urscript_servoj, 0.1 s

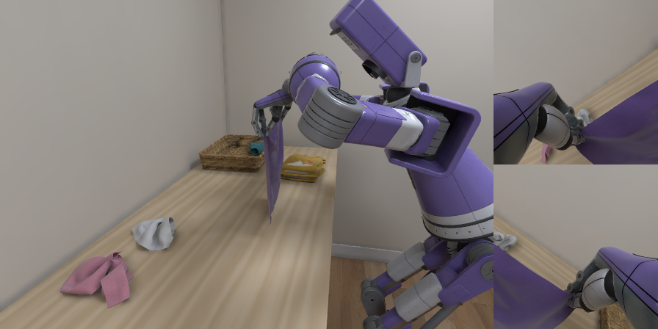R joints 112 38 -49 131 58 -115 71, 466 -110 1128, 17 0 -99, 98 -1 17, 0, tips 14 43 125, 27 48 125, 5 52 126, -12 47 122. L joints 136 51 -76 131 69 -94 77, 468 128 1128, 17 1 -98, -98 1 -17, 0, tips 14 -42 125, 25 -47 125, 4 -48 125, -13 -47 122. Torso joints 396. Base. Camera 264 1041 1333, 26 -92 -30, -96 -27 -3
servoj([1.9543, 0.6669, -0.8577, 2.2877, 1.0195, -2.0114, 1.2411]) # right
rq_move(255) # right
set_thumb([0.014, 0.043, 0.125]) # right
set_index([0.027, 0.048, 0.125]) # right
set_middle([0.005, 0.052, 0.126]) # right
set_ring([-0.012, 0.047, 0.122]) # right
servoj([2.3697, 0.8897, -1.3334, 2.2928, 1.2087, -1.6478, 1.3378]) # left
rq_move(255) # left
set_thumb([0.014, -0.042, 0.125]) # left
set_index([0.025, -0.047, 0.125]) # left
set_middle([0.004, -0.048, 0.125]) # left
set_ring([-0.013, -0.047, 0.122]) # left
set_torso([0.396])
set_base([0.000, 0.000, 0.0000])

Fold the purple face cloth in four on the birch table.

set_thumb([0.017, 0.066, 0.115]) # right
set_index([0.020, 0.036, 0.120]) # right
set_middle([0.005, 0.043, 0.122]) # right
set_thumb([0.017, -0.064, 0.115]) # left
set_index([0.020, -0.036, 0.120]) # left
set_middle([0.005, -0.042, 0.122]) # left
